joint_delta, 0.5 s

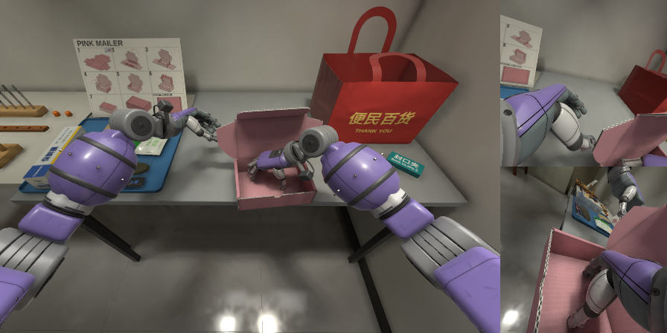R joints 69 26 -44 86 64 -67 -33, 543 -54 776, 1 1 -100, 39 92 1, 84, tips 15 -3 125, 20 93 126, 4 100 125, -12 97 121. L joints 66 33 -30 89 62 -50 44, 638 102 900, 8 -76 -64, -99 -10 0, 45, tips 15 -17 124, 21 -77 125, 4 -76 125, -13 -77 122. Torso joints 389. Base. Head 0 49. Camera 176 0 1266, 66 0 -75, 0 -100 0

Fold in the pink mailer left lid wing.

R493497495483500508485485t500511501i500496500m501497501r500500500 L513510475498668449325501t500501500i500500500m500500500r500500500 T499 B500500500
